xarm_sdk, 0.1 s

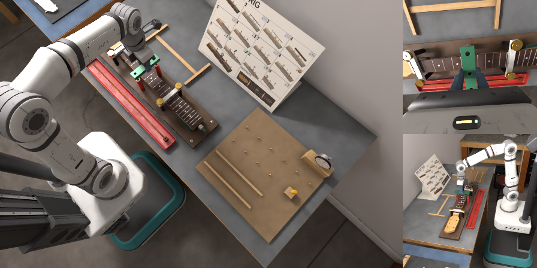R 449 153 130, 0 0 -100, 0 -100 0, 27. Camera 251 -362 891, 20 23 -95, 72 -70 -2
arm.set_servo_cartesian([448.6, 152.9, 129.9, -179.9, 0.0, -0.2])
arm.set_gripper_position(210)

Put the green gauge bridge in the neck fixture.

arm.set_servo_cartesian([448.6, 153.0, 123.3, -179.9, -0.1, -0.2])
arm.set_gripper_position(0)
